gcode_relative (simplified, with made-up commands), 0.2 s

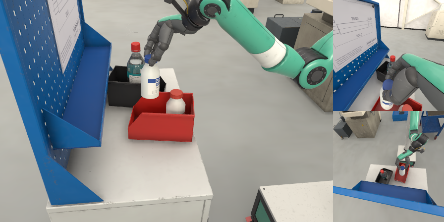R 847 -76 284, 50 4 -87, 8 -100 0, 31, tips 21 31 153, 30 83 155, 5 83 154. Camera 905 718 631, -11 -82 -57, -99 12 2

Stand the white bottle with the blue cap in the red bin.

G91 G1 X0.0 Y0.0 Z0.0 A0.0 B0.0 C0.0 S16.6
